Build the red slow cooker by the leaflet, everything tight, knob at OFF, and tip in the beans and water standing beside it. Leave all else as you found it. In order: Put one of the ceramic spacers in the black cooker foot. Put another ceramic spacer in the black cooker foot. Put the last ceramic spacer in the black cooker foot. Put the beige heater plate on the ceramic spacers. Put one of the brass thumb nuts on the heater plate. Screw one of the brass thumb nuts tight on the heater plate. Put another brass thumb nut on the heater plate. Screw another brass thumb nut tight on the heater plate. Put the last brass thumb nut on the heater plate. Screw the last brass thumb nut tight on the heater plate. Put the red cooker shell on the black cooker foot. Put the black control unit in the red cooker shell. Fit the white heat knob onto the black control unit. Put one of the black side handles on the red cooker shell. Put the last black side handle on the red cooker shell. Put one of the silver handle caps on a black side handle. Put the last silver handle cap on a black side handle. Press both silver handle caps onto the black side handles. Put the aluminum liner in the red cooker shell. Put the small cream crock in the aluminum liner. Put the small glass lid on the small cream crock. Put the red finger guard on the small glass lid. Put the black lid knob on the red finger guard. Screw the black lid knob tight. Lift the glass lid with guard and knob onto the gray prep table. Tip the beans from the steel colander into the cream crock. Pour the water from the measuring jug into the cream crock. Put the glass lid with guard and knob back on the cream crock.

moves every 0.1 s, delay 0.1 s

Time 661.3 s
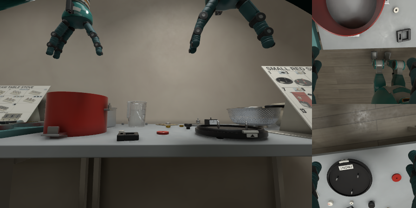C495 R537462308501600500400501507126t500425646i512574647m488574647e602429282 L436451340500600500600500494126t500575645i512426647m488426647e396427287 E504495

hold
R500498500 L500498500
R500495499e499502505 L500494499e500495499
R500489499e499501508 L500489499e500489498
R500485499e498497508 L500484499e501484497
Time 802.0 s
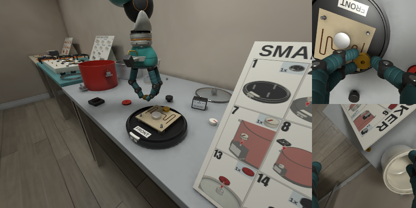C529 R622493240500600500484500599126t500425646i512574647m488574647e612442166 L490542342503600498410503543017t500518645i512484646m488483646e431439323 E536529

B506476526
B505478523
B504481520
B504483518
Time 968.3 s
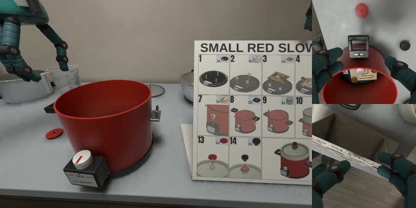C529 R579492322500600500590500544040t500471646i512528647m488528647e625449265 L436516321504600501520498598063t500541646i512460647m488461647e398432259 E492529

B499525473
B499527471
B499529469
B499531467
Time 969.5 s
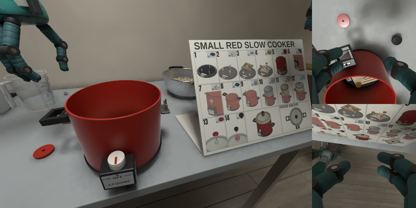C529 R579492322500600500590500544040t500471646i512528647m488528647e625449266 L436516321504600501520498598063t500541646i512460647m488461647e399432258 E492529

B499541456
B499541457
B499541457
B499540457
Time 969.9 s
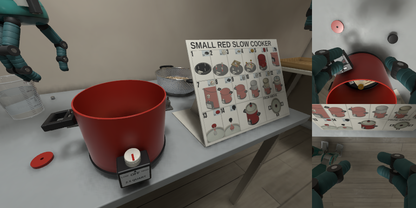C529 R579492322500600500590500544040t500471646i512528647m488528647e625449266 L436516321504600501520498598063t500541646i512460647m488461647e399432258 E492529

B499540456
B500540456
B500540457
B499540458
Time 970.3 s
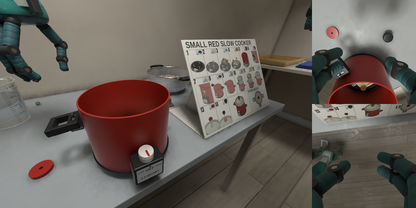C529 R579492322500600500590500544040t500471646i512528647m488528647e624449264 L436516321504600501520498598063t500541646i512460647m488461647e398432260 E492529

B499539459
B499538460
B499536461
B499535462
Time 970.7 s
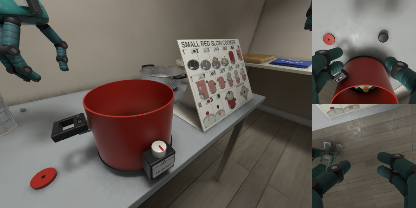C529 R579492322500600500590500544040t500471646i512528647m488528647e624449264 L436516321504600501520498598063t500541646i512460647m488461647e398432260 E492529

B499533464
B499532466
B499531467
B499530468
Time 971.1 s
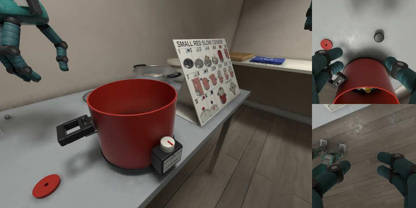C529 R579492322500600500590500544040t500471646i512528647m488528647e625449265 L436516321504600501520498598063t500541646i512460647m488461647e399432259 E492529

B499528470
B499525473
B499523476
B500521478
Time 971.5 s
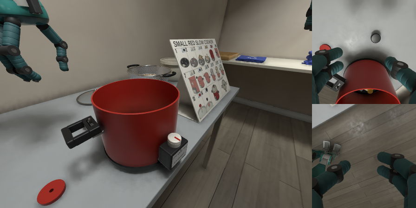C529 R579492322500600500590500544040t500471646i512528647m488528647e625449265 L436516321504600501520498598063t500541646i512460647m488461647e399432259 E492529

B500519480
B499516482
B499514484
B499512487
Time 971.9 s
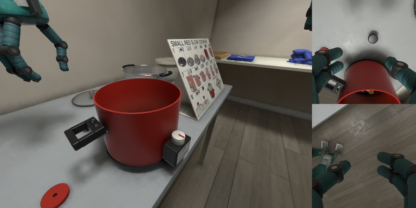C529 R579492322500600500590500544040t500471646i512528647m488528647e624449264 L436516321504600501520498598063t500541646i512460647m488461647e398432260 E492529

B500509490
B500507493
B500504496
hold
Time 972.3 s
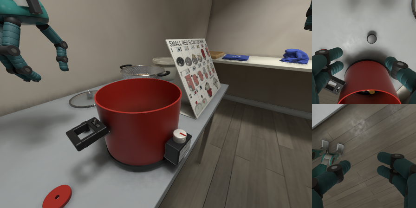C529 R579492322500600500590500544040t500471646i512528647m488528647e624449263 L436516321504600501520498598063t500541646i512460647m488461647e398432259 E492529

hold
hold
hold
hold
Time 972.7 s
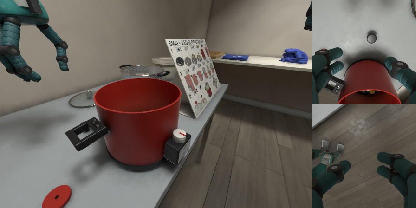C529 R579492322500600500590500544040t500471646i512528647m488528647e624449264 L436516321504600501520498598063t500541646i512460647m488461647e398432259 E492529

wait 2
E501500
E515500
E542500
E576500
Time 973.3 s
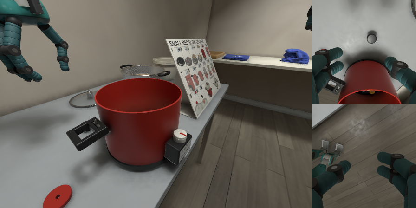C529 R580492321500600500590500543040t500471646i512528647m488528647e624449262 L437516321504600501521498598063t500541646i512460647m488461647e398432261 E493529

E607500
E628500
E635500
E627500
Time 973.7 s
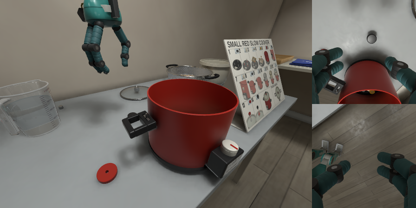C529 R610492283500600500600500505040t500471646i512528647m488528647e628449212 L477516338504600500556498583063t500541646i512460647m488461647e419432296 E515529

E605500
E570500
hold
hold
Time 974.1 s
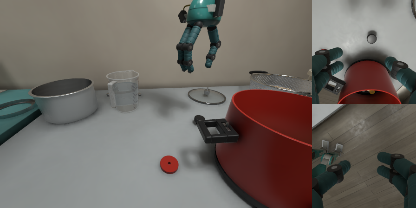C529 R623492225500600500591500458040t500471646i512528647m488528647e607449153 L532516335504600498588498547063t500541646i512460647m488461647e460432326 E543529

hold
hold
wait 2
L499500501t500499500i500501500m500501500
L492501505500498500500t500497500i500502500m500502500
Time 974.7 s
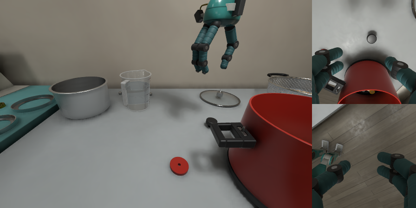C529 R623492219500600500589500454040t500471646i512528647m488528647e603449148 L537516333504600498591498542063t500541646i512460647m488461647e465432328 E546529

L483501511500495500500t500492499i500506499m500506499
L472501518500492500500t500497500i500503500m500503500
L463502523500491501500t500502500i500499500m500499500
L456503528500489501500t500504500i500498500
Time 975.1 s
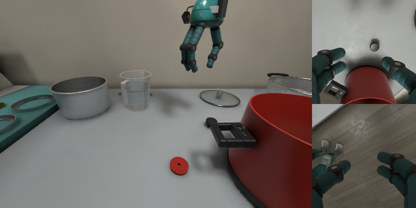C529 R623492219500600500589500454040t500471646i512528647m488528647e603449148 L526517340503600498586498551056t500537646i512464647m488464647e455432330 E546529

L453503530499487501500m500498500
L451503532499487501500e460502501
L451503532500487501500e462502499
L451502532500487501500e462505498
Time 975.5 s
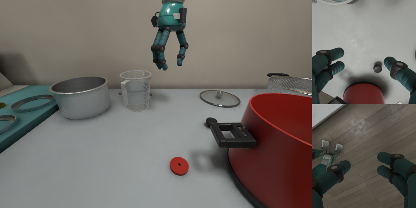C529 R623492218500600500589500454040t500471646i512528647m488528647e603450148 L508518352503600498576499565060t500539645i512462646m488462647e442433331 E546529

L451504531500487501500e467507498
L452502532500487501500e467508496
L452503531500487501500e469511496
L452503532501487501500e472511496
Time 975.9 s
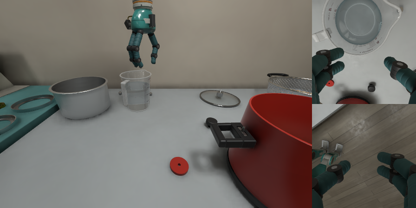C529 R623492219500600500589500454040t500471646i512528647m488528647e603449148 L484519367502600498560500580060t500539645i512462646m488462647e424437329 E546529

L451503532501487501500e476508496
L451503532500487501500
L451503532500487501500
L452506531500487501500
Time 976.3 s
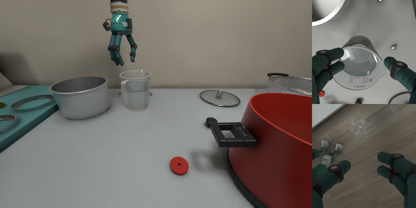C529 R623492218500600500589500454040t500471646i512528647m488528647e603449148 L465520379502600499546500589060t500539645i512462646m488462647e416440328 E546529

L452508531501487500500
L453510532501487500500
L452511532501487501500
L453511532500487501500
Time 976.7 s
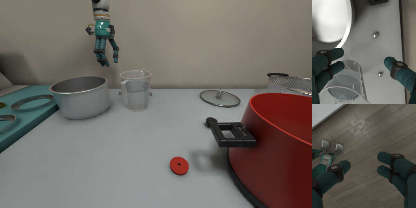C529 R623492219500600500589500454040t500471646i512528647m488528647e603449148 L442524394501600499525500597060t500539645i512462646m488462647e414445328 E546529

L454511531500487501500
L458510528501488501500
L464510524501490501500
L476511516501494500500
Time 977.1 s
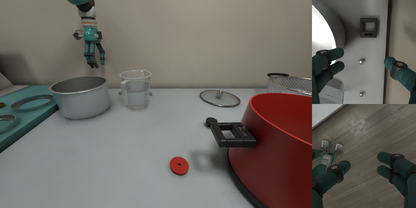C529 R623492219500600500589500454040t500471646i512528647m488528647e603449148 L425528404500600499509501600060t500539645i512462646m488462647e418451332 E546529

L487513509501497500500
L495508504
L499503501
hold
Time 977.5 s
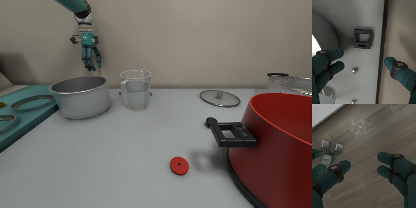C529 R623492219500600500589500454040t500471646i512528647m488528647e603449148 L420532408500600500505500600060t500539645i512462646m488462647e423459334 E546529

hold
R500499500 L500499501
R500498500 L500498501
R500498500e502504500 L500498500e496496500
Re504509500 Le492496500
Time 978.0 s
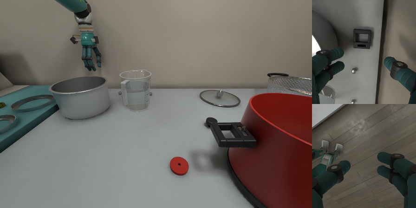C529 R623492218500600500589500454040t500471646i512528647m488528647e603449148 L420532408500600500505500600060t500539645i512462646m488462647e423459334 E546529

R499500500500500500500e506514502 L500500500e491501500
Re505514502 Le490502498
R499498500e505516504 L500498500e492506498
Re505517505 Le493510498
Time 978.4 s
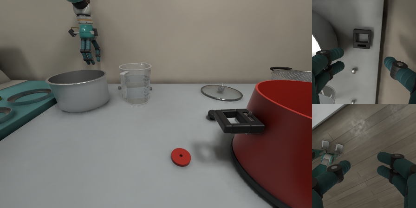C529 R623483219500600500589500454040t500471646i512528647m488528647e605446149 L421523408500600500505500600060t500539645i512462646m488462647e420450335 E546529

R500500500e505517505 L500500500e494512499
R500500500e504515505 L500500500e495512499
Re503510504 L499500500e497508499
R500502500 Le499506500
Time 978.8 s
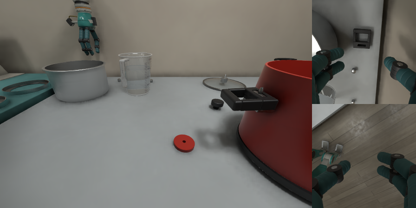C529 R624472220501600500589500454040t500471646i512528647m488528647e609443152 L422512409500600500505500600060t500539645i512462646m488462647e418445335 E546529

hold
hold
L500497500
L500493500
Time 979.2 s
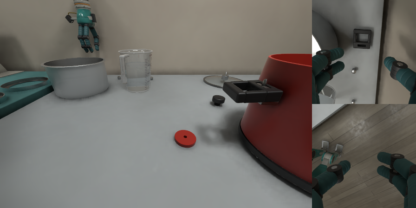C529 R624471220501600500589500454040t500471646i512528647m488528647e609442152 L421511409500600500505500600060t500539645i512462646m488462647e418444335 E546529

L500492500
L500493500
L500496500
hold
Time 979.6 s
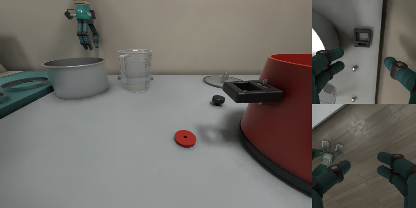C529 R624471220501600500589500454040t500471646i512528647m488528647e609442152 L421508409500600500505500600060t500539645i512462646m488462647e418444335 E546529

hold
R500501500
R500502500e500498500 L500502500e502498501
Re499494498 Le503495502
R501501500e497489497 L501501500500500501500e504491502
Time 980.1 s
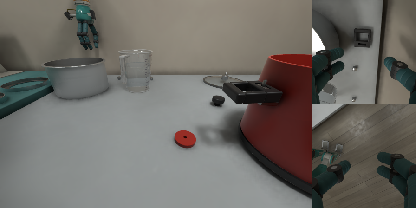C529 R624473220501600500589500454040t500471646i512528647m488528647e608443152 L421509409500600500505500600060t500539645i512462646m488462647e418444335 E546529

R501502500500500501500e497486496 L501502500e505490502
Re497486497 Le505490503
Re495482496 Le507489502
R500501500e494482496 Le509491502
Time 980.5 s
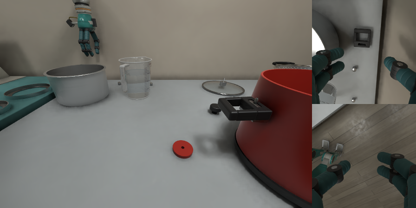C529 R624480219500600500589500454040t500471646i512528647m488528647e607446150 L421517408500600500505500600060t500539645i512462646m488462647e419448335 E546529

R500502500e495485498 L500501500e510495501
R500500500e495486498 Le508498500
R500501500e496491499 L500501499500500500500e506501500
R500500500500500499500e498496499 L500500500
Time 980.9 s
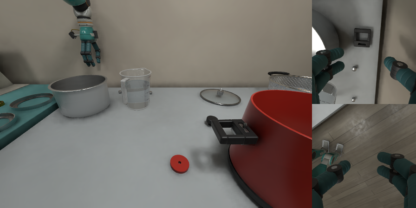C529 R623491219499600500589501453040t500471646i512528647m488528647e603449148 L420528408500600500505500600060t500539645i512462646m488462647e422456334 E546529

hold
L500501500
R500498499500500500500
hold
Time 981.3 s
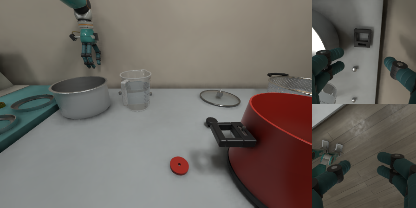C529 R623492219500600500589500454040t500471646i512528647m488528647e603449148 L420528408500600500505500600060t500539645i512462646m488462647e423457334 E546529

R500499500
B499501501
B496505503
B494508504
